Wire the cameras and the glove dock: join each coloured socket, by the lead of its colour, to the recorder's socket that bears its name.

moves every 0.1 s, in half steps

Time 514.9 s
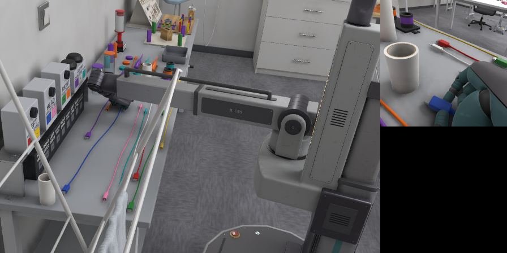C529 R447718685488587548597500524000t517535604i519560604m507531574r492528567l483530558e451676642

R500476502t502512493i502488493r500500496l500501498
R500482502t502508496i502492496m500500497r500500496
Rm500500497
Rt502508495m500501498r500501498
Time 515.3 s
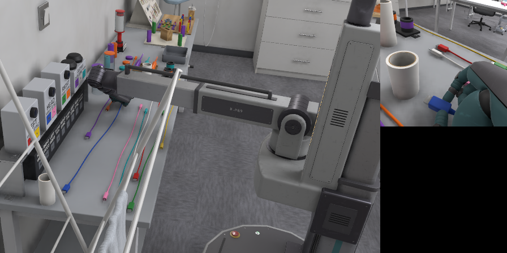C529 R448715685488587548597500524000t518535604i519560604m507531571r492528564l483531556e451673643

Ri501491495
hold
hold
R498498500
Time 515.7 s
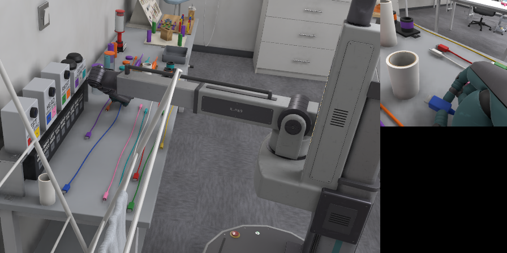C529 R447715685488587549597500524000t518534604i518561604m507532570r492529564l483531556e451673642

hold
R500500500
hold
hold
R500500500
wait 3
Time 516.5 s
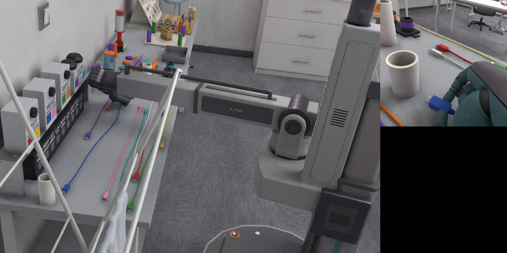C529 R447715684488587549597500524000t518534604i518561604m507532570r492529564l483531556e451673642

R506484501
R512466498500498500500
R509456490500492500500
R497452480500484500500
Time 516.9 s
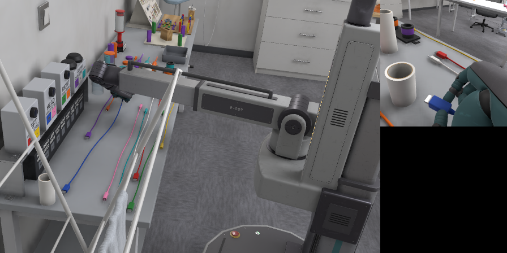C529 R449708683486587548596500528000t518534604i518561604m507532570r492529564l483531556e453668641

R478452467498476502500
R464458457498468502500
R460460452498464502500
R460460452498462502500
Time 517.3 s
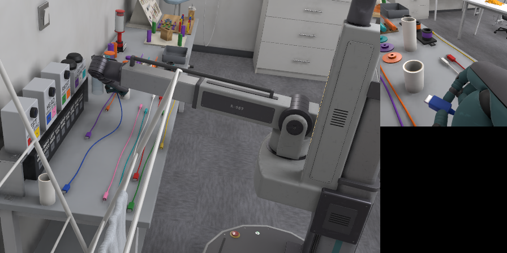C529 R441699673474587542587502549000t518534604i518561604m507532570r492529564l483531556e456659631

R458460442498462502500
R458462432498464502500
R464470417500468502500
R470476406500474502500
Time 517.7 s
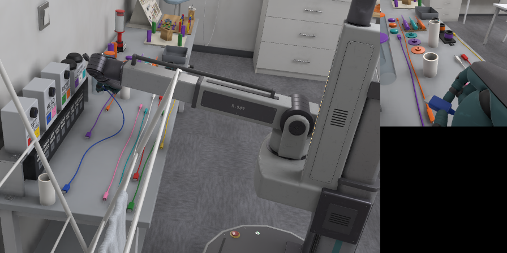C529 R432692657463587534572503570000t518534604i518561604m507532570r492529564l483531556e457652617

R479486398498482500500t500508495
R485494397498488500500
R489498396498492500500
R491500396500492500500
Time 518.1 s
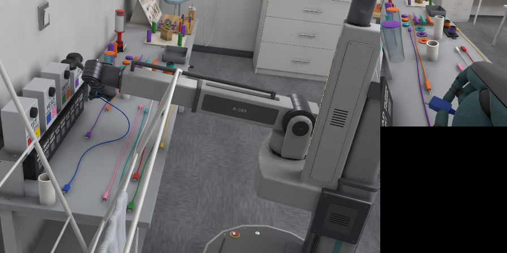C529 R429690634460587530565504576000t518535604i518561604m507532570r492529564l483531556e458650598

R491500396500492500500
R491502396498494500500
R491500396498494500500t501510494i502489493
R491500396498494500500t502512493i503487492
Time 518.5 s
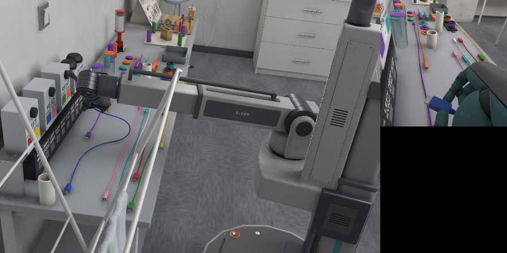C529 R427690614459587528562504578000t517535604i518561604m507532570r492529564l483531556e458650578

R491500396498494500500t502511494i503488493
R491500396498494500500t502512493i503487493
R493500396498492500500t501507495i500491495
R491500396498492500500t501509495i497490494
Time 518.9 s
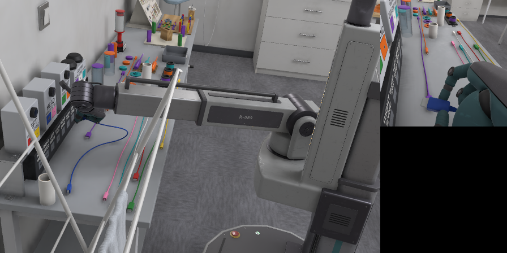C529 R425690588457587525558505582000t517535604i523560605m507532570r492529564l483531556e458650559

R491500396500492500500
R491502398500490500500
R496508401498482500500
R497512411496474501500
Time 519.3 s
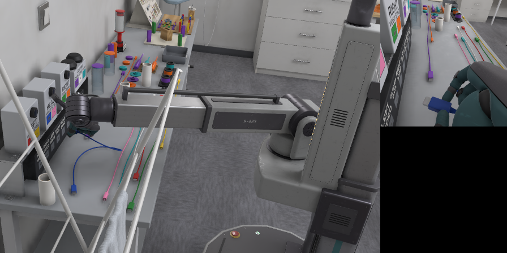C529 R424691566454587521549505587000t516535604i520561605m507532570r492529564l483531556e459651540

R501516433496466503500
R504518451498464502500t502511494i501487492
R506520461498462502500t503513493i502485491
R504520465496462503500t503512493i502486491
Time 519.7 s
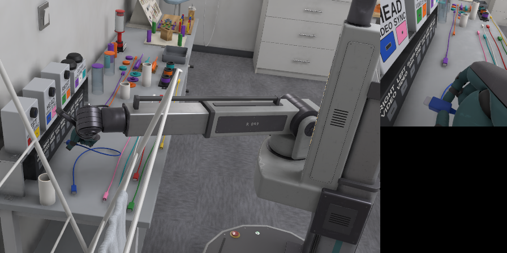C529 R424696554449586507524506597000t516535604i518560604m507532570r492529564l483531556e468654533

R504520465496462501500t502510494i502488493
R500522465498464500500t502512493i503486492
R487530470498468502500t502514491i503485490
R472540478498474502500t502513492i503485491
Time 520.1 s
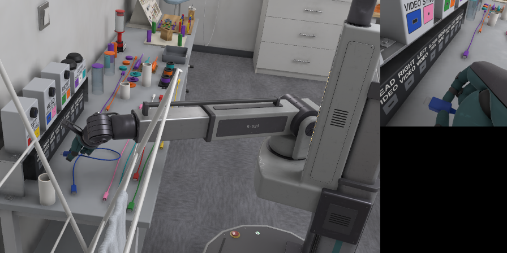C529 R423700547449586495502507600000t516535604i519560604m507532570r492529564l483531556e475659532

R460542490498484500500t503514492i503485490
R453542500498492500500t503516490i502483488
R454538504t504518489i503482487
R460530505t504520487i504480485
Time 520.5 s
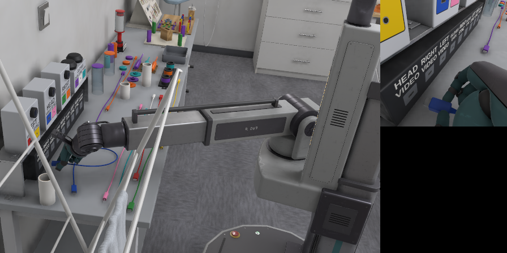C529 R413710546449585490494508599000t516535604i519560604m507532570r492529564l483531556e468666533

R479518506t504518489i504482487
Rt503514492i503486491m500500499r499500498l501500500
Rt503509495i502490495
R498498502
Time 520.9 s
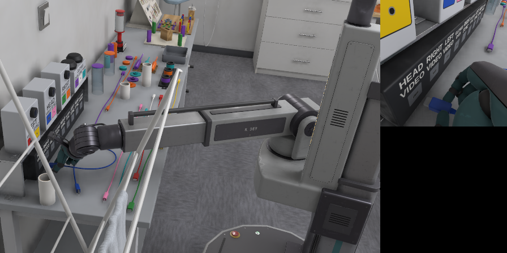C529 R411712546449585490494508599000t516535604i519560605m507532569r492529563l483531556e466668533

Ri502490494r500500499
Ri502489493l500500501
R500498502
hold
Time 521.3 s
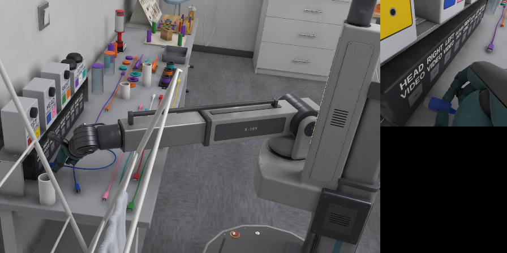C529 R411711546449585490494508599000t517535604i519560605m507532569r492529563l483531556e465668533

hold
hold
R494498501500506500500
R488498502500512500500
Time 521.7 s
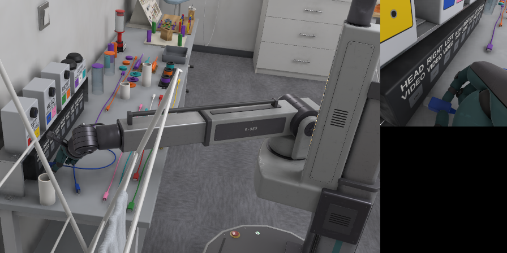C529 R411711546448585491497508600000t517535604i520560605m507532569r492529563l483531556e465668532

R486500500500516500500
R486500500500518500500
R486500500500512500500
R488500502500506500500
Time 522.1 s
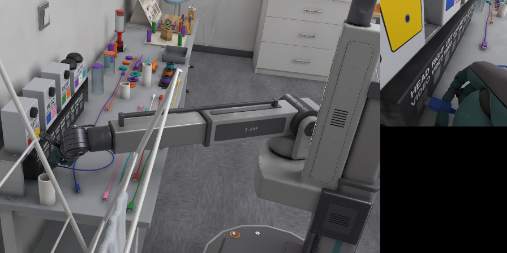C529 R408711546448585496506508599000t517535604i520560605m507532569r492529563l483531556e459668529

R490500504
R490498502
Rt501510494i501489493m500500501l501500501
Rt502512493i502487492
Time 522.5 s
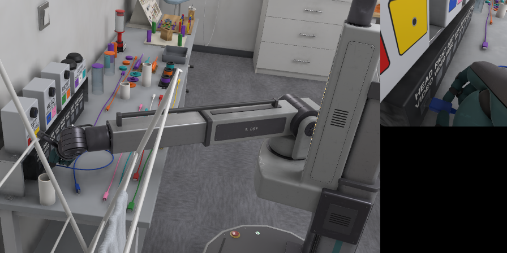C529 R407711546448585497507508599000t516535604i518560604m507532569r492529563l483531556e457668529

Rt503514491i503485490
Rt503516490i504483489
R496502503t504521486i505479484
R496502503494500501500t506528478i507473476r499500500l501500502
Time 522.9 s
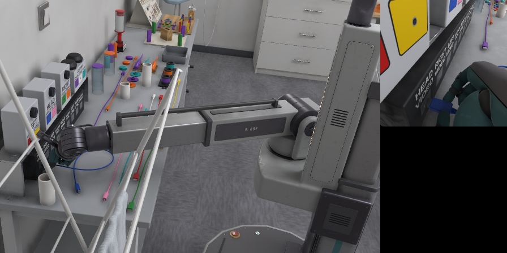C529 R407711546448585497507508599000t515535604i519560604m507532570r492529563l483531556e457668529

R494502501490500504500t506529477i507473475l501500501
R490502502492500503500
R488502502i507473474
R488502502498500500500
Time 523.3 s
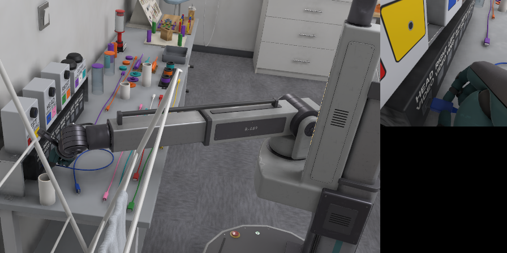C529 R406711546446584493508513599000t514537603i519561604m507532570r492529564l483531556e457668530

hold
hold
hold
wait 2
R488502502
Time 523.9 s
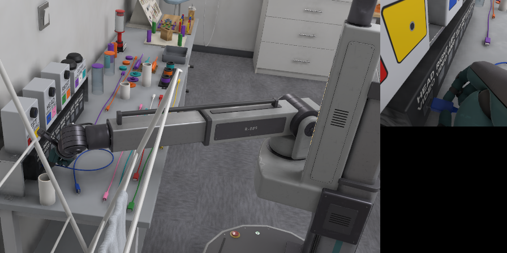C529 R406711546446584493508513599000t513537603i519561604m507532570r492529564l483531556e457668531

R482502501
R478502500
R476502500
hold
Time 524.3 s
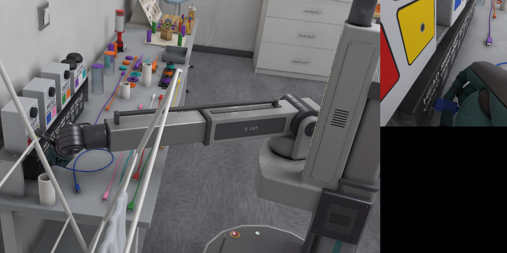C529 R404711546446584493508513599000t512538603i519562604m507532570r492529564l483531556e455668530

hold
hold
R492500501t510524481i507473478m500500501r500501500l500500502
R496500501t507512492i503483490m500500505r500501504l501499504
R498500500t506498500i500499499m500502509r500501506l500500509
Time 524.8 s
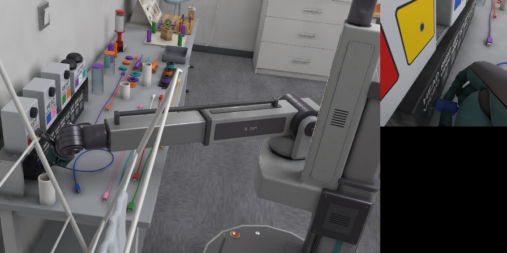C529 R404711546446584493508513599000t513537603i519562603m507532573r492529567l483530559e455668531

R498500500t505491502i499506502m500502510r499502512l500502512
Rt504489502i498507502m500503509r499502510
R498500502t502490502i498506502m500501504r499502508
Rt501497500i499502501m500501503r500501502
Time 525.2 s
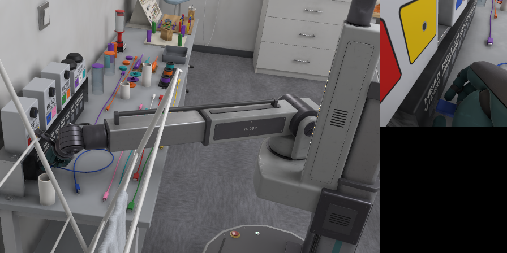C529 R404711546446584493508513599011t518526605i517568606m507535582r491531579l482532569e455668530

Rt500501499m500501503l500500502
hold
Ri500499499m499501503l500500501
hold
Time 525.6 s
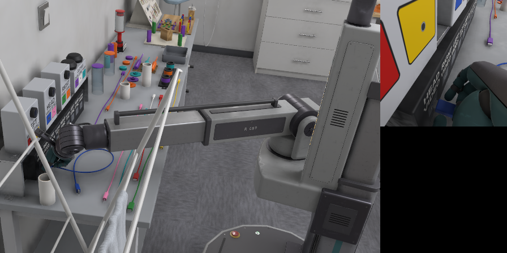C529 R404711546446584493508513599009t517528604i517568605m506536585r491532579l482532570e456668531

R500500500m500501502
Rm500501502
R500500502
hold
R500500502m500501501
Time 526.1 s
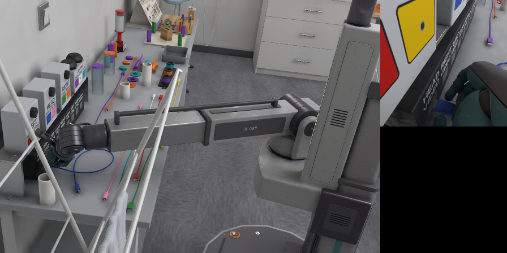C529 R404711546446584493508513599009t517528604i518568605m506536587r491532579l482532570e456668530

R502502502
R508502501500498498500
R512504500499498496500
R512504502499498494500
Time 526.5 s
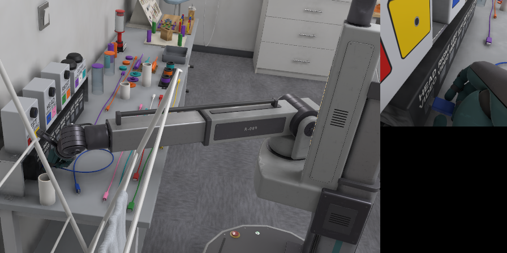C529 R406712546447585492507513599009t517528604i518568605m506537588r491532579l482532570e457668531

R511502502m500500499
Rm500499499
hold
hold
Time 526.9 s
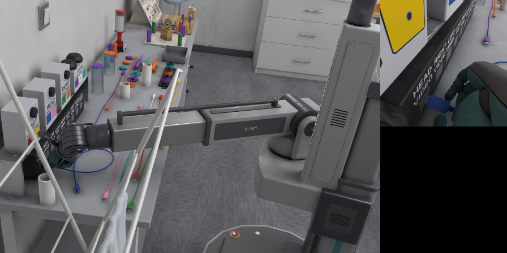C529 R407712546449585492507513599009t517528604i518568605m506536587r491532579l482532570e458668531

Rt500503500i500497500
Rt500505500i501495500
hold
Ri501495499
Ri500500499
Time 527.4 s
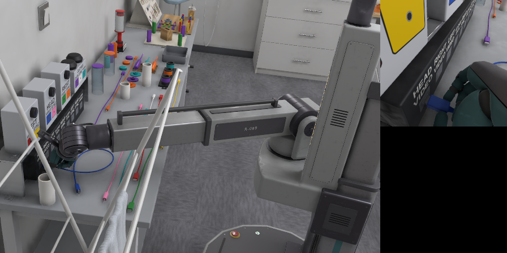C529 R407712546449586492507513599002t517533604i518563605m506536586r491532579l482532570e458668531

Rt500501500
Rt500502500
Rt500503500
Rt500504500
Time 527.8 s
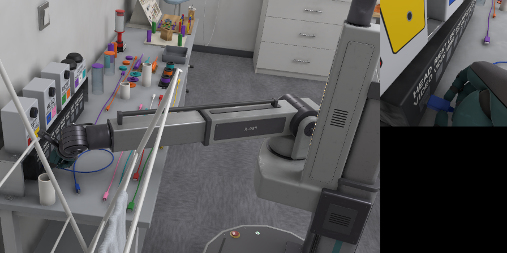C529 R407712546449585492507513599001t517534604i518564604m506536586r491532579l482532570e458668531

Rt501505497i501494498r500499498
Rt502516490i503482490m500499496r500499496l501500497
Rt504525481i506474480m500498496l502499496
Rt505527479i506474477m500498496r500499496
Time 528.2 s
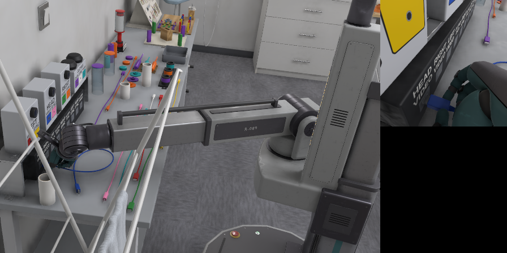C529 R407712546449586492507513599000t518536603i520562604m506535585r491531577l482532569e458668531

Rt505529477i505474477m500498496r500499496l502499496
Rt505529476m500498496r500499496l501499496
Rm500499496r500499496l501499496
Rm500499496r500499496l501499496
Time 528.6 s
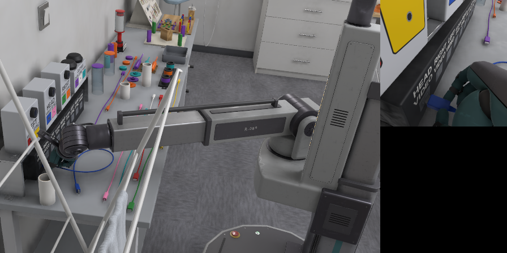C529 R407712545449585492506513599000t517537604i519561604m506533579r492530572l483530563e458667531

R498500502502502498500m500499496r500499496l501500497
R498496500501506494500m500499496r500499496
R494494501499508494500m500499496r500499496l500501498
R490496502
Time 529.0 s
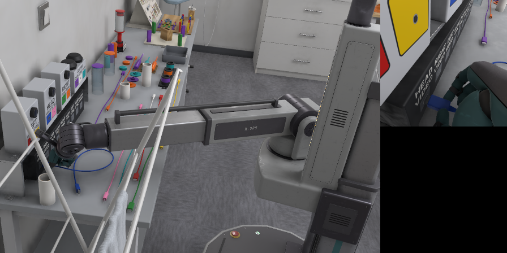C529 R407712545451587493509513599000t517537604i519561604m507532575r492529569l484530559e456666530

R488500502500502498500m500500497r500500496l500501498
hold
hold
R486502502m500501498r500500497
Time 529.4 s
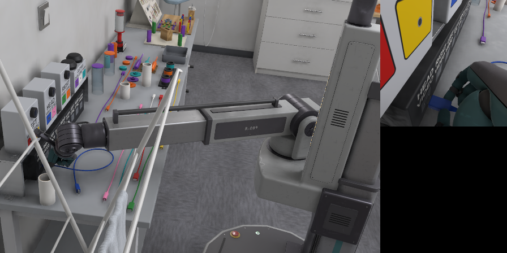C529 R407712545452587494511513598000t516538604i519562604m507532572r492529566l483531557e454666530

R482502501
R478502502
R476502502
hold
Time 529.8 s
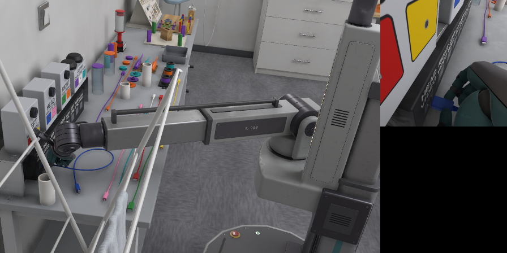C529 R405711545451587494512513598000t514539603i518563603m507533570r492528564l483531556e453666529

hold
hold
hold
hold
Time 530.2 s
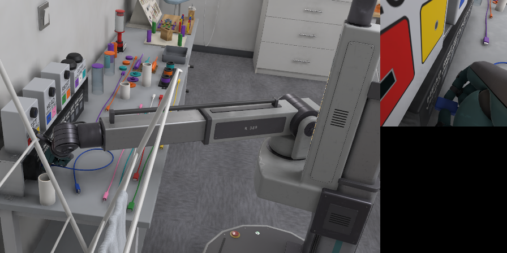C529 R404712545452587494512513598000t515539604i519562603m507533570r492528564l483531556e452666529

hold
R494500501
R498500502t506522484i505478485m500500503r500501501l500500502
Rt504507495i502491496m500501505r500501506l500500509
R498500502t502493500i499503502m500503514r499502512l499501509
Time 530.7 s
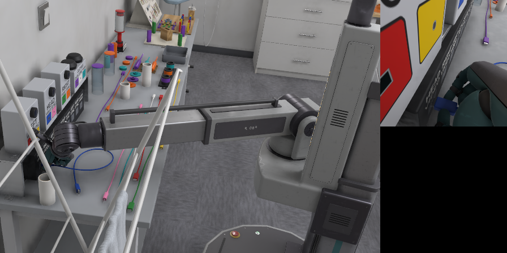C529 R404712545452587494511513598000t516538604i519562603m507533571r492529565l483531557e452666530

Rt502489501i499506502m500502509l499501511
Rt501489502i498506502m500501506r499502506
Rt501494500m500501503r500501503l500501505
Rt500499499m500501503
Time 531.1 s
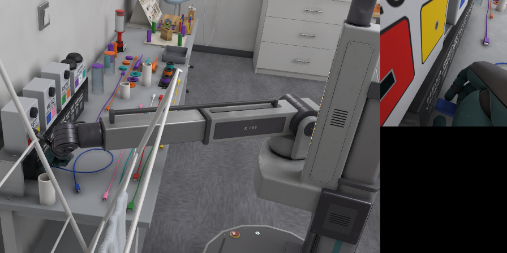C529 R404712545452587494511513599009t517527605i518568605m507535582r491531577l482532569e452666530

R500500502i500499500m500501503
R506502501500498502500i500499500m499501503
R511502502501496504500t500501500
R515502504501494504500m500501502
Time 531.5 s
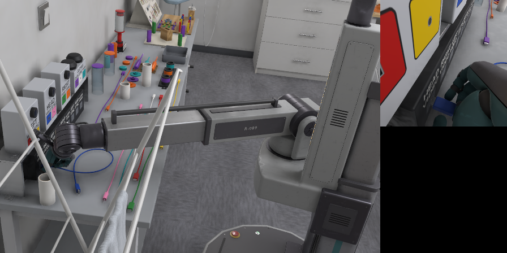C529 R405712545451587494510513599009t518527604i518568605m506536586r491531578l482532570e454667530

R513502504501494504500
R509502503
hold
hold
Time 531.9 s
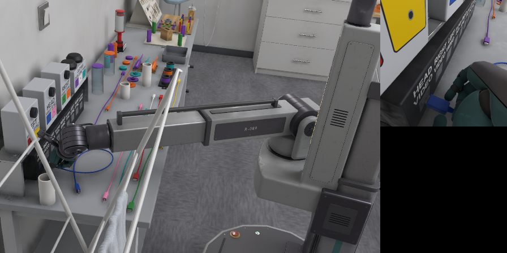C529 R407712546449586493507513599009t518528604i518568605m507536586r491531578l482532570e458668531

hold
Rt500503500i501497499
Rt500505500i501495499
hold
Ri500496500
Ri500496500
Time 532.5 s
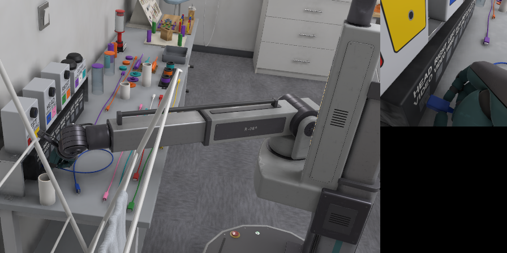C529 R407712546449586493507513599002t518533604i518563604m507536587r491531578l482532570e457668531

Rt500501500i500498500
Rt500503498i501494497m500500499r500500499
Rt502516491i504484489m500499496r500499496l501499498
Rt503526482i506476479m500498496l501499496
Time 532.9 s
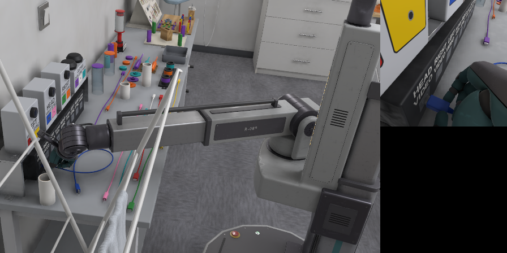C529 R407712546449586493507513599000t518534603i519560604m507536585r491531578l482532570e457668531

Rt504528480i506475477m500498496r500499496l502499496
Rt505529479i507474477m500498496r500499496l502500496
Rt505530478m500498496r500499496l502500496
Rm500499496r500499496l501499496
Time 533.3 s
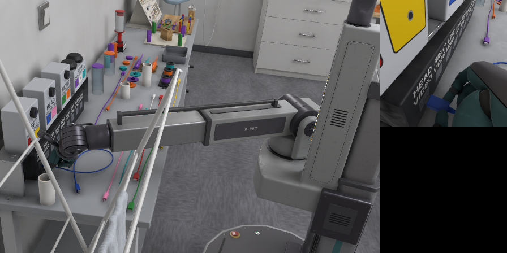C529 R407712546449586492507513599000t518535604i519559603m507534580r492530573l484531564e457668531

Ri507474476m500499496r500499496l500499496
Rt504528477m500499496r500499496l500499496
Rt504528476m500499496r500499496
Rm500499496r500499496l501501498
R498500502m500499496r500500496
hold
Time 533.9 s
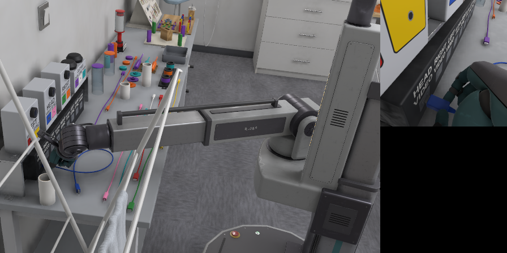C529 R407712545449586492507513599000t517536604i519560604m507532572r492528566l484531557e457668531

Rm500500497r500500497l500500499
hold
hold
R496498503499502496500
R494496501499502494500
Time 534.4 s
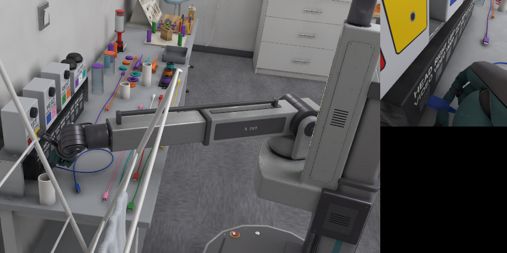C529 R407712545450586493507513599000t517536604i519560604m507532570r492528565l483531556e457667531

R492496501499502496500
R488498502
R488500502
hold
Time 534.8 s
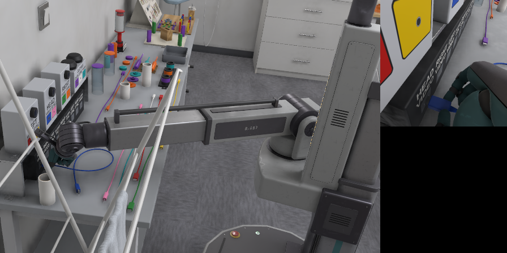C529 R407712545451587493509513599000t515537603i519561604m507532570r492528565l483531556e455666530

hold
R486502500
R482502501
R480500501
R480502499
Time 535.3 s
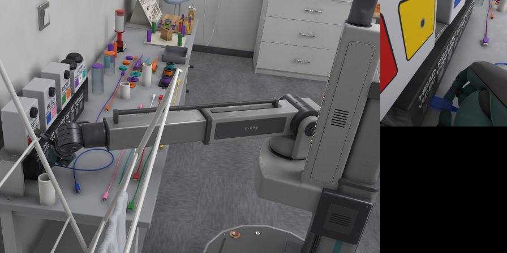C529 R406711545451587493509513599000t514538603i518562603m507532570r492528565l483531556e454666530

Rt508526479i507472475m500501500r500501498
R486504500
hold
hold
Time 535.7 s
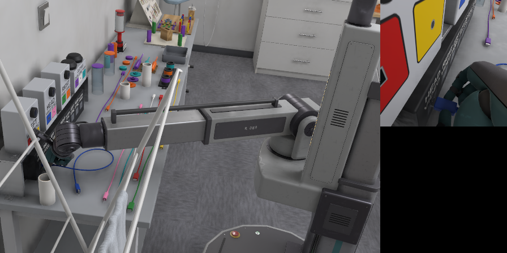C529 R404712546451587493509513599000t514538603i519562603m507533570r492529564l483531556e453667530

hold
R502500500
R512500498
R522500496
R528500497
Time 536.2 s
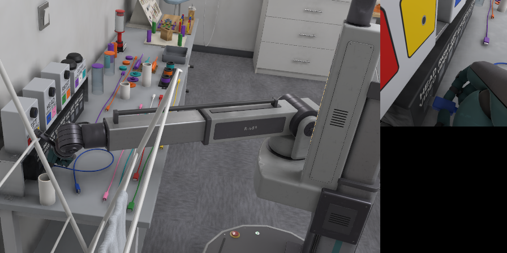C529 R407712545451587493509513599000t516537603i519561603m507533570r492529564l483531556e456666530

R531496501
R535494500
R546486498500500498500
R556478497
